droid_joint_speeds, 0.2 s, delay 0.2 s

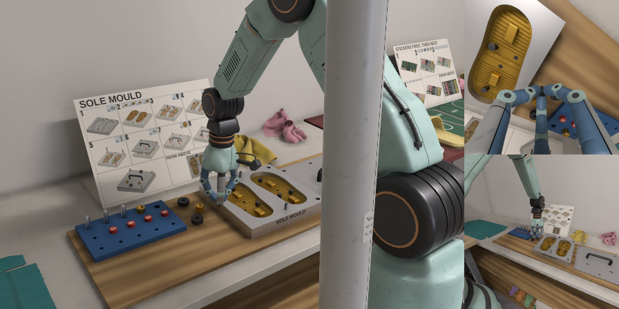R joints 0 32 106 1 35 -91, 474 1 80, 1 1 -100, 0 100 1, 7, tips 0 -10 146, 10 6 146, -10 6 146. Torso joints 280. Base. Camera -297 527 657, 73 -53 -44, -58 -82 3

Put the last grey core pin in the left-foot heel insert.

[0.22, 0.03, 0.07, 0.06, -0.10, -0.27, 1.00, 0.000, 0.000, 0.000, 0.000, 0.000, 0.000, 0.000, 0.000, 0.000, 0.000, 0.000, 0.000, 0.00]
